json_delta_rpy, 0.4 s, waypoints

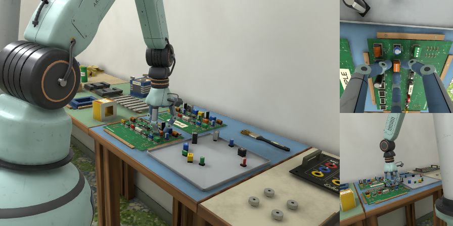R 352 214 29, 1 -3 -100, -95 32 -2, 23, tips 0 -20 147, 17 10 147, -17 10 147. Base. Camera -108 -641 411, 48 82 -31, 87 -49 3

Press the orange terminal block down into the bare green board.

{"arm": {"position": {"x": 0.2, "y": 0.1, "z": 16.0}, "rotation": {"roll": 0.1, "pitch": -0.1, "yaw": 3.5}, "grip": 0.09, "thumb": {"thumb_x": 0.0, "thumb_y": 5.0, "thumb_z": 0.0}, "index": {"index_x": -5.0, "index_y": -3.0, "index_z": 0.0}, "middle": {"middle_x": 3.9, "middle_y": -2.8, "middle_z": 0.0}}}
